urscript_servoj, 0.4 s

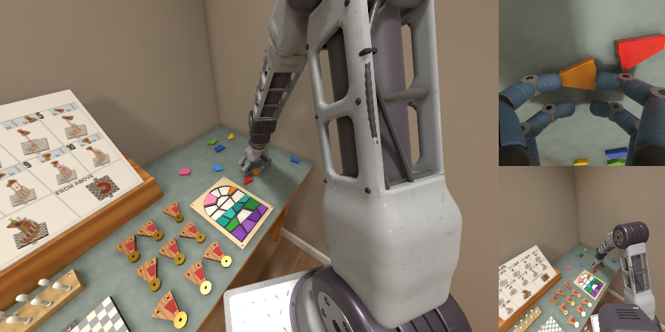R joints -4 32 120 7 19 -109, 813 49 808, 17 5 -98, -28 96 0, 35, tips 19 -29 132, 18 22 132, -18 17 131, -18 -16 131. Torso joints 346. Base. Head -12 44. Camera 313 173 1322, 70 -15 -70, -21 -98 0
servoj([-0.0747, 0.5506, 2.0957, 0.1276, 0.3278, -1.9006])
rq_move(184)
set_thumb([0.019, -0.029, 0.132])
set_index([0.018, 0.022, 0.132])
set_middle([-0.018, 0.017, 0.131])
set_ring([-0.018, -0.016, 0.131])
set_torso([0.346])
set_base([0.000, 0.000, 0.0000])
set_head([-0.2090, 0.7693])

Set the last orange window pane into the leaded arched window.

servoj([-0.0745, 0.5522, 2.0961, 0.1283, 0.3251, -1.9019])
rq_move(213)
set_thumb([0.019, -0.027, 0.129])
set_index([0.018, 0.012, 0.128])
set_middle([-0.018, 0.012, 0.128])
set_ring([-0.018, -0.011, 0.128])
set_base([0.000, 0.000, -0.0001])
set_head([-0.2073, 0.7694])
